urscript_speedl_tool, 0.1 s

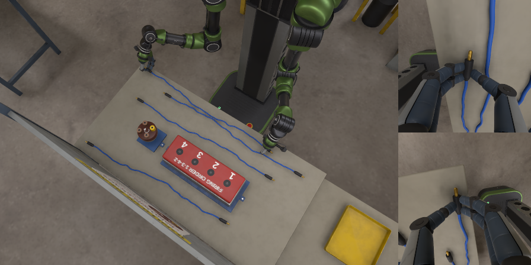R -380 1468 910, -1 100 0, 63 0 78, 5, tips 0 -23 144, 12 -1 145, -12 -1 145. L 266 1478 413, 2 100 2, -66 3 -75, 8, tips 0 18 143, 12 -7 146, -12 -6 145. Base. Camera 2313, -6 95 32, 100 6 0

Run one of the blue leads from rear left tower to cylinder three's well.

speedl(in_tool([0.001, -0.003, -0.004, 0.00, 0.00, 0.00]), a=5) # right
rq_move(249) # right
set_thumb([0.000, 0.011, -0.003]) # right
set_index([0.000, 0.000, 0.000]) # right
set_middle([0.000, 0.000, 0.000]) # right
speedl(in_tool([0.000, 0.000, 0.000, 0.00, 0.00, 0.00]), a=5) # left
rq_move(255) # left
set_thumb([0.000, 0.000, 0.000]) # left
set_index([0.000, 0.000, 0.000]) # left
set_middle([0.000, 0.000, 0.000]) # left
set_base([0.000, 0.000, 0.00])
